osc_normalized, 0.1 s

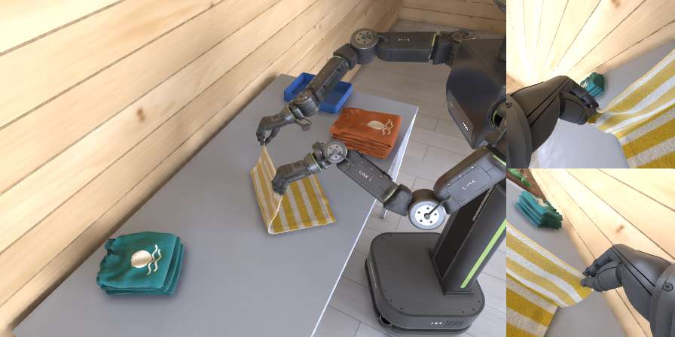R 723 -66 173, 38 9 -92, 90 21 39, 0, tips 14 31 105, 19 43 106, 3 41 106, -11 38 102, -23 40 92. L 669 155 173, 38 9 -92, -90 -21 -39, 0, tips 10 -39 101, 18 -46 106, 3 -49 106, -11 -40 103, -23 -40 92. Base. Camera 684 932 981, 6 -73 -68, -100 -3 -5

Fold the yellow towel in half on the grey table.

[-0.061, -0.015, -0.010, 0.000, 0.000, 0.000, 1.00, 0.000, 0.000, 0.000, 0.000, 0.000, 0.000, 0.000, 0.000, 0.000, 0.000, 0.000, 0.000, 0.000, 0.000, 0.000, -0.059, -0.016, -0.010, -0.003, -0.023, -0.013, 1.00, 0.000, 0.000, 0.000, 0.000, 0.000, 0.000, 0.000, 0.000, 0.000, 0.000, 0.000, 0.000, 0.000, 0.000, 0.000, 0.000, 0.000, 0.000]
